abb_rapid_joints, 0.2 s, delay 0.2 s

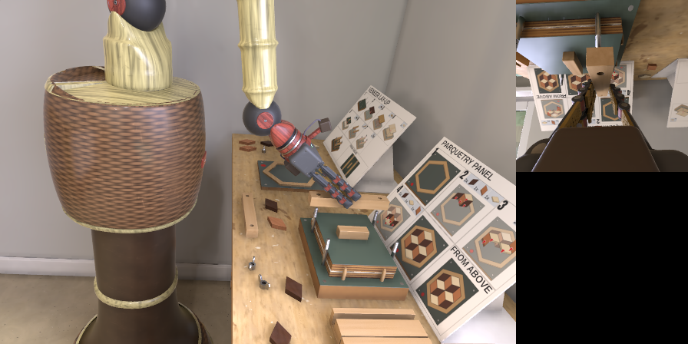R joints 29 2 79 88 141 44 8, 560 -154 149, 79 6 -62, -9 100 0, 29. Torso joints 395. Base. Camera 326 -933 556, 3 90 -43, 99 2 10
MoveAbsJ [29.0,2.4,79.4,87.7,140.7,43.7,8.1], vmax, fine, tool0;
g_MoveTo 28.7;
Set_torso [394.9];
Set_base [0.0,0.0,0.0];

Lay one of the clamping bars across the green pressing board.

MoveAbsJ [28.9,3.5,80.1,86.4,141.4,44.5,7.1], vmax, fine, tool0;
g_MoveTo 0.4;
Set_base [0.0,0.1,0.0];
